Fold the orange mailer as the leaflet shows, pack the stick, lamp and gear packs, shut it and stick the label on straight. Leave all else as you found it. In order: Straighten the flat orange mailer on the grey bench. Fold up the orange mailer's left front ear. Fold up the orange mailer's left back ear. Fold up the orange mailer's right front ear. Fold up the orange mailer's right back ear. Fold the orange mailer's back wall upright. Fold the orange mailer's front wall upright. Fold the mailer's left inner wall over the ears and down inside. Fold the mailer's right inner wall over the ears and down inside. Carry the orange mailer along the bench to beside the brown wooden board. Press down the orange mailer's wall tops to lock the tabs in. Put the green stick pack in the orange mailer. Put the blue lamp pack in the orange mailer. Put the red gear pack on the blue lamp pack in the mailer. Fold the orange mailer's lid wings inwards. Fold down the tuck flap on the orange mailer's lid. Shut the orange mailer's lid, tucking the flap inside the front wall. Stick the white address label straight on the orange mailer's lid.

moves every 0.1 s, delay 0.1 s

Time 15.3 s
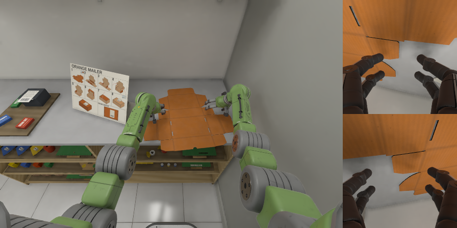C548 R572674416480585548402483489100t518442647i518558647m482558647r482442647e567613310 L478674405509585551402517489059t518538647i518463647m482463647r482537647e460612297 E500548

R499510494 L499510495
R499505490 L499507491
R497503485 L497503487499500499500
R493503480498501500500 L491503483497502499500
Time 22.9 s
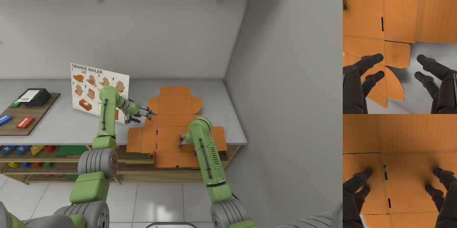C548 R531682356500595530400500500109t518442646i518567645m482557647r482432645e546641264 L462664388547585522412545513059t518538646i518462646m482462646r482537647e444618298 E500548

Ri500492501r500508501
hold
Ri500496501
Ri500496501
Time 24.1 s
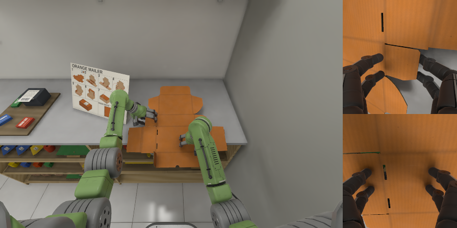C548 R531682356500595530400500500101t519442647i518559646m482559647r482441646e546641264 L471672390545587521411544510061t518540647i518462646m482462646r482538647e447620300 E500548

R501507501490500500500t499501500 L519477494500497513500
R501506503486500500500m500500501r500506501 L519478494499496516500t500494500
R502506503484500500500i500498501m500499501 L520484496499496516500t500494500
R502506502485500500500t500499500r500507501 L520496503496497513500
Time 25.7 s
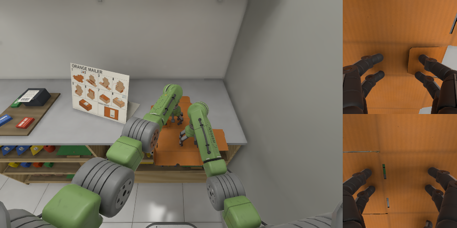C548 R531681357500600501400500500101t519442647i518558647m482557647r482442647e543631281 L503679393500599511400500500062t518541647i518462646m482462646r482538647e478601315 E500548

Lt500495500
Rt500502500i500496501m500499500r500505500 L500503499t500497500i500497500m500497500r500503500
R500501498t500507500i500492500m500493500r500507500 L500495499498500499500t500504500i500491500m500491500r500508500
R500493498499500500500t500512500i500488500m500488500r500512500 L500484498495500499500t500511500i500486500m500486500r500514500
R505485496500500502500t500510500i500488500m500488500r500512500e503500499 L498474493494500499500t500520499i500483500m500483500r500517500e498487505
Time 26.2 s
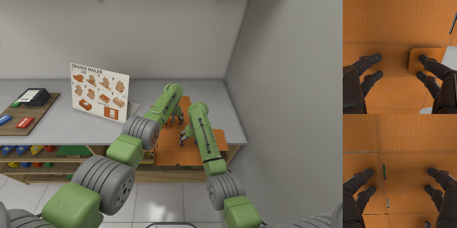C548 R531681356500600500400500501092t519447647i518554647m482554647r482446647e543631281 L504678392500600508400500501069t518542647i518457647m482457647r482543647e478599315 E500548

R511481492500500504500t500506500i500488500m500488500r500512500e503502500 L497472484493500499500t500519499e496498497
R515484489500500505500t500504500i500495500m500495500r500505500 L495484473495500500500t500509500
R516488488500500506500t500504500i500495500m500495500r500505500 L493497465498500500500t500500501
R518491487500500507500t500506500i500496500m500496500r500504500 L491507461t500496501
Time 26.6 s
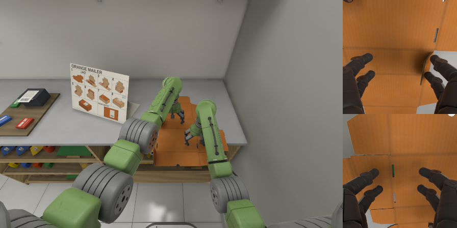C548 R536674352492600500400492501070t519456647i518542647m482541647r482458647e547632277 L502671382500600500400500501102t518561647i518443647m482443647r482558647e475603309 E500548

R524491485500500509500i500486499m500486499r500514499 L485510460t500497500
R530493482500500511500t500501500i500499500m500499500r500501500 L478514458
R530497480500500512500t500506499i500493499m500494499r500506499 L473515458
R525500479499500512500t500502500i500504500m500505500r500496500 L472515462
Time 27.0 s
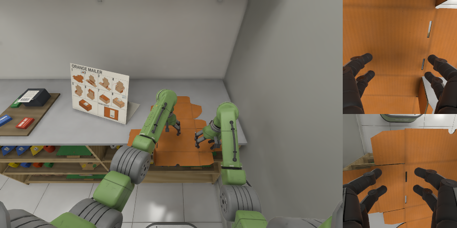C548 R546672346479598501402479501059t519460647i518535646m482535646r482465646e552632272 L495675367500600501400500501100t518558647i518442647m482442647r482558647e470614296 E500548

R518505478499500512500 L478514472
R512510478500500512500 L486512482
R506515480500500511500t500499500 L493512491
R501518483500500509500 L497512497
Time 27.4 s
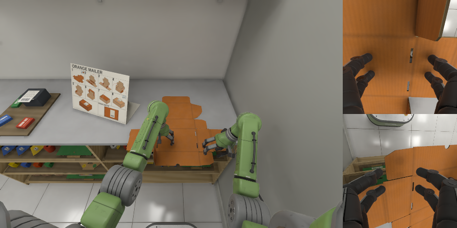C548 R553675337461592501408461500059t519462647i518537646m482538646r482463646e556633265 L487681357500600500400500501100t518558647i518442647m482442647r482558647e464622284 E500548

R497520488500499506500 L498508499
R494520493499500503500 L498507498
R484513498499500501500
R474505500
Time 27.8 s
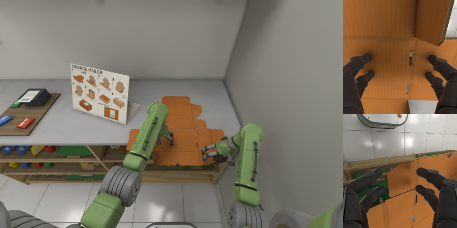C548 R551683333453588500412453501060t519462647i518538646m482538646r482463646e556637261 L487682358500600501400500501100t518558647i518442646m482442647r482558646e464623284 E500548

R476491500500500494500
R482477500501500488500 L499507498m500499500
R482474500501500485500t500508499i500491499m500490499r500510499 Li500497501
R480478500500500484500t500520497i500475494m500475494r500527494 Li500496500m500498500r500496501
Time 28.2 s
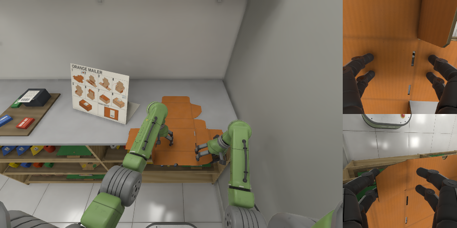C548 R542677333467594501406467500062t519458646i518536646m482536646r482463646e552635259 L486682358501600501400501501097t518558647i518445647m482443647r482561646e463623284 E500548

R478482500500500485500t500530493i500462487m500461487r500539487 Li500495500
R476485500500500487500t500498501i500509502m500509502r500493502 Li500494500r500495501
R471489500500500488500t500485503i500524506m500524506r500475505 Lm500501500r500495501
R472494499500500491500i500526506r500467505 Li500494500r500495501
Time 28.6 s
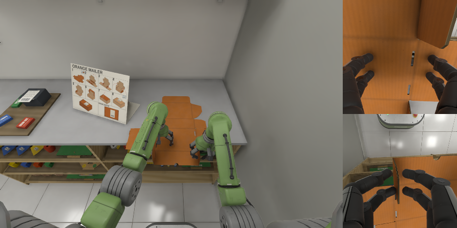C548 R534671333486599501401486500031t519473645i518520644m482520644r482478644e549632260 L487682358501600500400501501098t518558647i518444647m482441647r482560646e464623284 E500548

R484498499r500479500 Lm500501500r500495501
Rr500492500 Li500494500r500494501
Rm500501500r500504500 Li500494500
R501500500500500500500r500509500 L501500500500500500500
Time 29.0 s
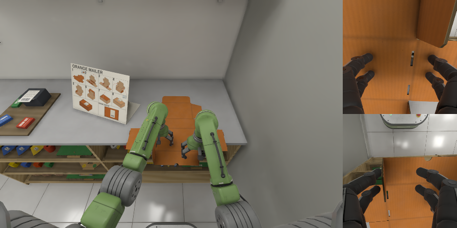C548 R528670333492600500400492500061t519461646i518538646m482538647r482453647e547631261 L487682358501600501400501501099t518558647i518443647m482442647r482559646e464623284 E500548

Li500494500r500494502
Li500499500
Rt499501501 Li500503500
Rr500502500 L499500498i500504500r500496501
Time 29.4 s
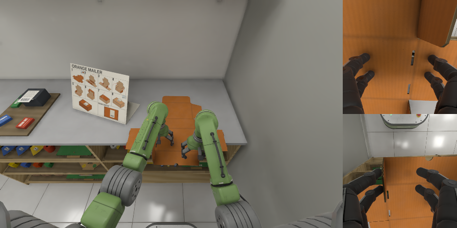C548 R528670333492600500400492500060t519461646i518538646m482538647r482460647e546631260 L487682358500600501400500501104t518558647i518438647m482442647r482557647e464622284 E500548

Rt500501500
R488503499500500498500r500502500 L500502498
R472508499500500494500r500502500 L501506496r500498500
R468513499500500494500 L500507496499499499500
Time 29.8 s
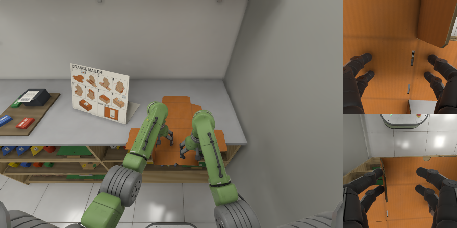C548 R522672333496600500400496500060t518462647i518538646m482538647r482461647e544631262 L487682358500600501400500501100t518558647i518442647m482442647r482557647e464623284 E500548

R474516500500500496500r500503500
R483518500
R489517499
R494513499r500503499 Lr500498501
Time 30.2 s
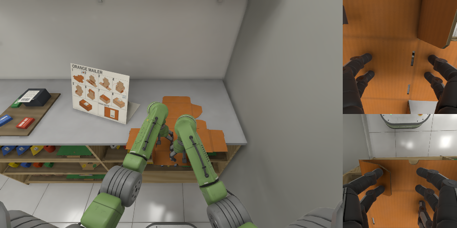C548 R514679333500600500400500500060t518462647i518538646m482538647r482462647e542634264 L487682358500600501400500501100t518558647i518442647m482442647r482557646e464623284 E500548

R497507500
R499497500
R501485500 Lr500498501
R506471500500500501500
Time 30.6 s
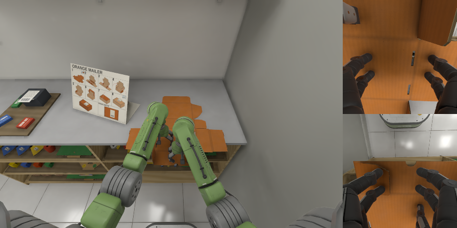C548 R514679333500600500400500500060t518462647i518538646m482538647r482463646e541634264 L487682358500600501400500501100t518558647i518442647m482442647r482557647e464623284 E500548

R512461501500500503500
R522460505500500506500r500500501 Lr500499501
R533464509500500509500r500499501
R539474517499500510500 L500507496502500500500
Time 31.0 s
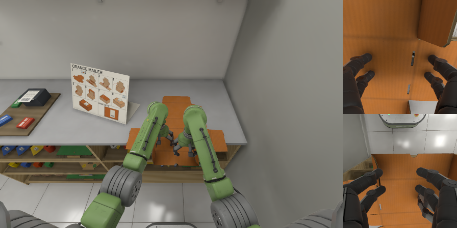C548 R523661336491600501400491500060t518462647i518538646m482538647r482463647e545625264 L487682358500600501400500501100t518558647i518442647m482442647r482557647e464623284 E500548

R540484528499500511500r500499500 L500507495507500500500
R539492535500500511500 L499507495512500500500
R539495537501500511500 L499508494514500500500
R536499538502500510500 L499508495513500500500
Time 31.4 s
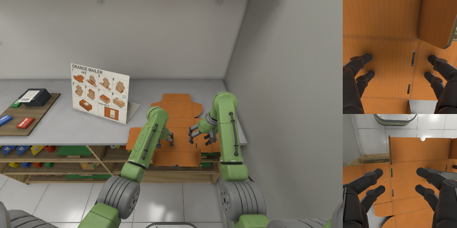C548 R540657350474596500404474500060t518462647i518538646m482538647r482462647e552620277 L487682357501598517400501501100t518558647i518442646m482442647r482557647e462628274 E500548

R530502541504500510500e519487532 L499508496512500500500r500499500e496511485
R523506545507499509500e517492530 L499507497508500500500e495510482
R517511548511499507500 Lr500500501e497507490
R512514548513500506500 Lr500500501
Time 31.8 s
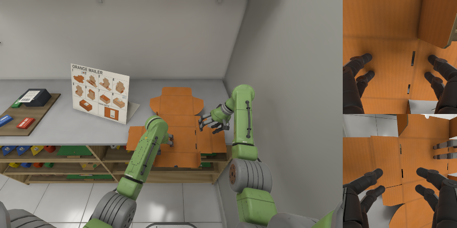C548 R550658366461592506408461497060t518462647i518538646m482538647r482462647e558616288 L487682357501596529400500501100t518558647i518442646m482442647r482557647e460631268 E500548

R509514547514500506500
R507513539512500504500
R505509528509500503500
R502505516 Lr500500499
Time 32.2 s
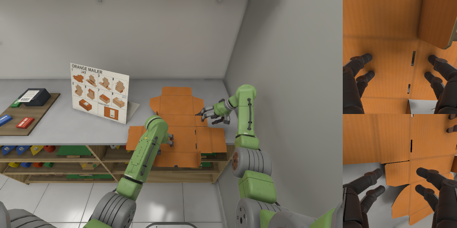C548 R555663386453586521412454489060t518462647i518538646m482538647r482462647e565618299 L487682357501596529400500501100t518558647i518442646m482442647r482558647e460631267 E500548

R499503507503501500500
hold
hold
Lr500500501
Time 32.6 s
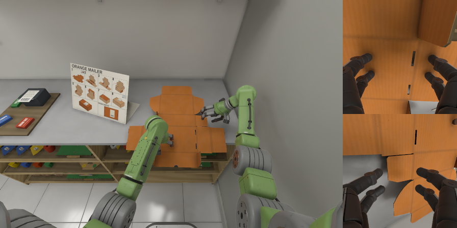C548 R555664388453585523412454488060t518462647i518538646m482538647r482462647e565618299 L487682357501596529400501501100t518558647i518442646m482442647r482558646e460631267 E500548

hold
hold
R498501501
Lt500499500
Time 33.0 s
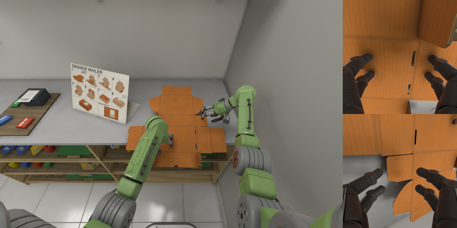C548 R555664388453585523412454488060t518462647i518538646m482538647r482462647e565618299 L487682357501596529400501501100t518558647i518442646m482442647r482558646e460631267 E500548

hold
R499500500 Li500499500
hold
R499501500
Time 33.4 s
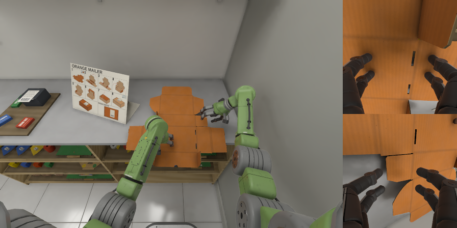C548 R554665388453585523412454488060t518462647i518538646m482538647r482462647e565618299 L487682357501596529400501501100t518558646i518442646m482442647r482558646e460631267 E500548

R499508501499501500500 Lr500501501
R498517503497502501500
R492521504
R486521505 L499507499i500499501
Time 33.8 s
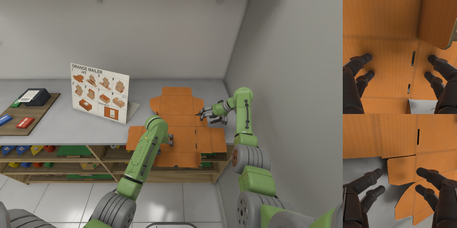C548 R554670389452585522412453491060t518462647i518538646m482538647r482462647e565618300 L487682357501596529400500501100t518558646i518442646m482442647r482558647e460631267 E500548

R480511503500501498500
R474496500500502496500
R477483496500503491500 L499507499496499500500
R482476494500503487500 L499507500490500500500
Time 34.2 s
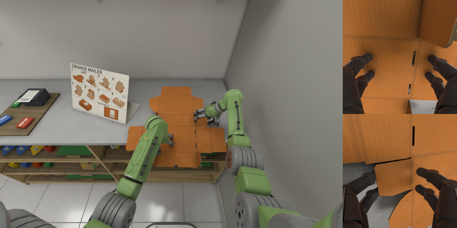C548 R545670390459588523409460493065t518457647i518538646m482538647r482462647e558620300 L487682357501596527400501500097t518558647i518444647m482442647r482560647e460631268 E500548

R481478494500503484500t500507500 L499507502486500500500r500498500
R479483496499504483500t500506500 L498507502485500500500i500496500
R478494502496503486500 L498506502486500500500i500495499r500497500
R476505509492502490500 L499506501487500500500t500501500
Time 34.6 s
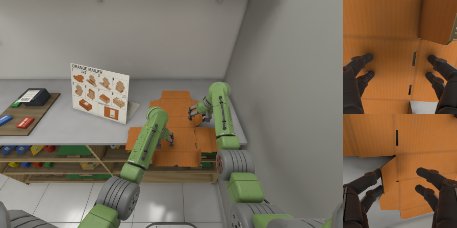C548 R537664389482596522402482498059t518463647i518538646m482538647r482461647e550618299 L487682358500600508400500500099t518558647i518443647m482442646r482559646e463625280 E500548

R473512511491501492500 L500506500491500500500r500498501
R470513510492500492500
R468513505495500492500t501500500
R467513500499500493500 Li500497500r500497501
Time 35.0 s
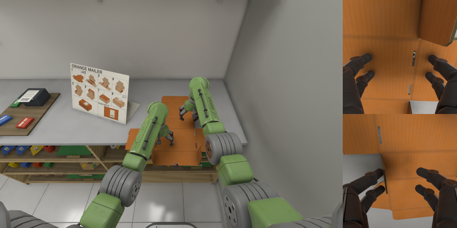C548 R527669392493599511400492500059t518463647i518538646m482538647r482462647e542611308 L487682357500600500400500500100t518558647i518442646m482442646r482559646e464622283 E500548

R471516498501500495500 Lm500499500
R478518499501500497500t500501500
R485518500t499501500
R490516500 Lr500497501
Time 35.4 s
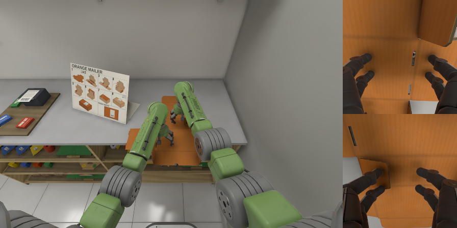C548 R515678392500599510400500500060t519462647i518538646m482538647r482462647e534608311 L487682358500600501400500500101t518558647i518441646m482442646r482559646e464622283 E500548

R494511499500500500500
hold
hold
Rt500504500 Li500499501r500496502
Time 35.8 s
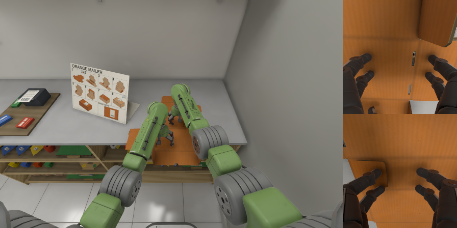C548 R514679393501599510400501500062t518460647i518538646m482538647r482462647e532608312 L487682358500600501400500500101t518558647i518441646m482442646r482559646e464622284 E500548

hold
R501496499t500505499
R502486499498501501500 L500506498r500496501
R506472499496501501500t500503500 L501500498
R511463497494501501500 L504493500r500496501
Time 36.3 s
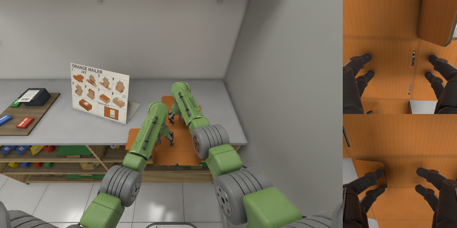C548 R515673392500600507400500501058t518464646i518538646m482538647r482462647e533605313 L487681357500600500400500500102t518558647i518440647m482442646r482558647e464622283 E500548

R521462494493501501500t500499500 L517491506i500501500
R532466490491500500500t500498500 L531493513500501500500r500500499
R541480487491500500500 L533498514i500502499r500502499
R544493488492500500500 L527501512r500503499
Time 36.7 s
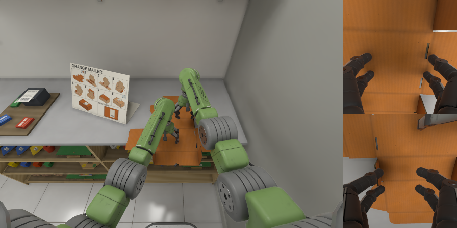C548 R525661389500600497400500502059t518463646i518538646m482538647r482462647e537598314 L496679361500600499400500501101t518558647i518441647m482442646r482555647e468619287 E500548

R534508489493500500500 L517505506501500501500
R520515493496500500500t500499500 L508509502501501502500
R508519496497500499500 L502512500501500502500
R501518498 L499515498500500503500
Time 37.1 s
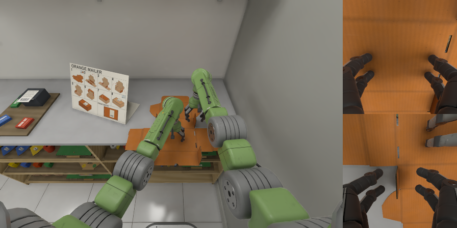C548 R537666386499599488400500502060t518462646i518538646m482538647r482462647e543598316 L502681364498600501400498502101t518558647i518442646m482441646r482558647e473616293 E500548

R499512499e500507503 L498516497i500500501m500501501e503502503
L498516497
hold
R501501501 Li500501502
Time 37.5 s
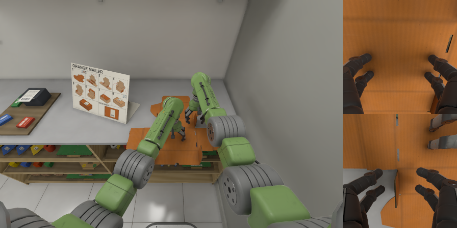C548 R537669386500599488400500502060t518462646i518538646m482538647r482462647e544599318 L503681366500600501400500502101t518558647i518442645m482441646r482558646e473616295 E500548

L498516497499499505500
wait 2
Li500501502
R501501502
R502501503
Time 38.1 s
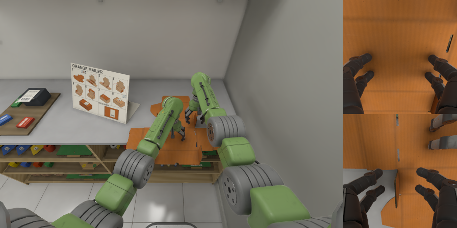C548 R537669386500599488400500502060t518462646i518538646m482538647r482462647e544599318 L503681366500600501400500502101t518558647i518442646m482442646r482558646e473616295 E500548

Li500501502m500502501
Li500501503m500502502
hold
hold
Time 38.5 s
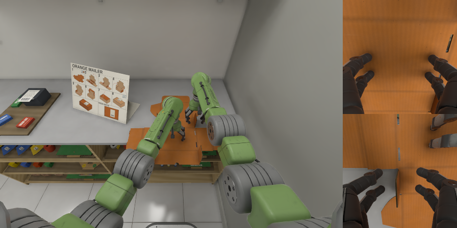C548 R538669387500599488400500502060t518462646i518538646m482538647r482462647e544599318 L503681366500600501400500503100t518558647i518442647m482442647r482558646e473616295 E500548

Rt500505500i500495500m500488500r500510500 L498516496
Rm500489501r500510502
Rm500485499r500515499 Lm500502500
Rm500485498r500516498 Li500501501
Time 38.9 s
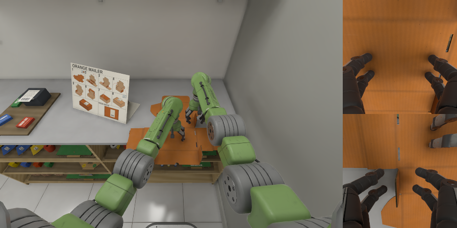C548 R538669387500599488400500502053t518466646i518535646m482530647r482468647e544599318 L503681366501600500400501503100t518558647i518442647m482442647r482558646e473616295 E500548

Rm500485497r500516497 Lr500499501
Rm500486497r500514497
Rm500486497r500514497
Rm500488497r500513497 Li500500501
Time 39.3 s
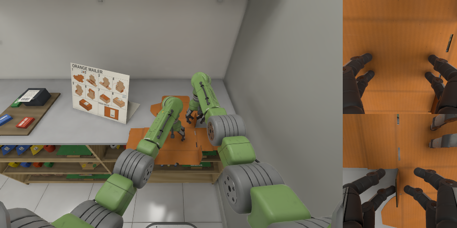C548 R538669387500599488400500502050t518467646i518533646m482513645r482486645e544599318 L503681366500600500400500503100t518558647i518442647m482442647r482558647e473615295 E500548

Rr500510497 Lm500502500
Rm500488495r500514494
Rm500485494r500516493 Lm500502500r500499500
Rm500484493r500517491
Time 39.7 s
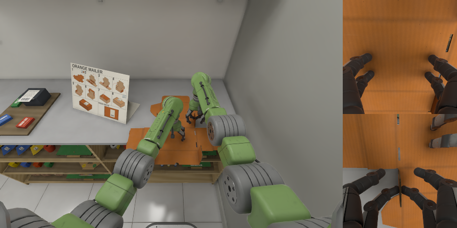C548 R538669387500599488400500502050t518467646i518533646m482507644r482493644e544599318 L503681366500600500400500503101t518558647i518442646m482442647r482558647e473615295 E500548

R500501500501500501500m500483491
R500501497506500501500
R501500492511500500500
R501500489514500500500
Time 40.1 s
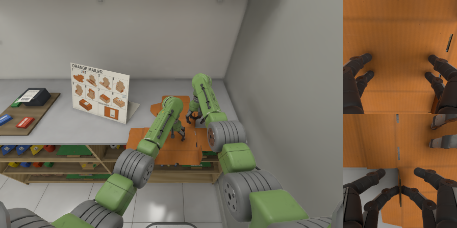C548 R537669386499600495400499502050t518467646i518533646m482507644r482493644e544602315 L503681366500600500400500503101t518558647i518442646m482442646r482558647e473615295 E500548

R500500487515500500500
R500501487515500499500
R500503487514500500500
R500503486513500500500 Li500501501
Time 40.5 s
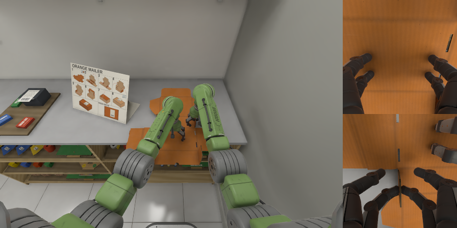C548 R537669381500598520400500502050t518467646i518533646m482507644r482493644e545621293 L503681366500600500400500503101t518558647i518442646m482442646r482558647e473615295 E500548

R501504485512500500500
R501505486508500500500
R500505487503500500500 Li500501502m500503501
R500506488
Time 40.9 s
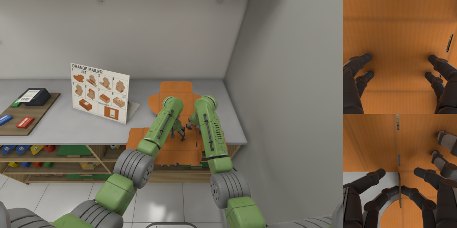C548 R537669376500594533400499502050t518467646i518533646m482507644r482493644e546628282 L503681366500600501400500503101t518558647i518442646m482442646r482558647e473616295 E500548

R500507488497500500500
R500508487493500500500 Lr500498500
R500510487491500500500
R500512488490500500500
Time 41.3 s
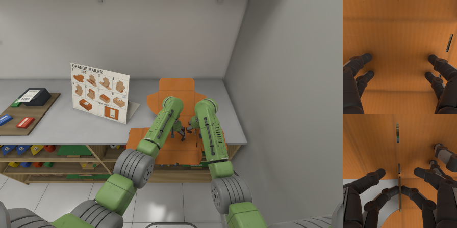C548 R537672370500596527400499502050t518467646i518533646m482506644r482493644e546628279 L503681366500600500400500503101t518558647i518442646m482442646r482558646e473616295 E500548

R500514489490499500500
R501516491491499500500 Lm500503501
R501517492493500500500 Lr500498501
R501518493495500500500
